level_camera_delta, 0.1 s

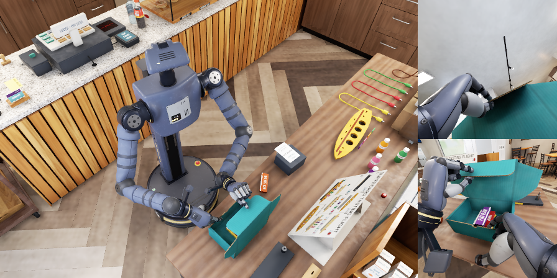R -4 1261 572, 47 74 47, 71 0 -70, 48, tips 15 4 124, 15 90 126, 6 43 75, -10 40 66, -22 39 59. L 134 1132 542, 50 9 -86, -7 100 6, 0, tips 15 -37 124, 16 -52 126, 6 -45 63, -10 -42 56, -22 -42 51. Base. Camera 1349, -1 78 62, 100 2 0

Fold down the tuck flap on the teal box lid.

R499475487501503499487t500511500i500496500m500499500r500500500l500500500 L498487503507499507500t500502500i500497500m500500500r500501501l500500500 B500500500
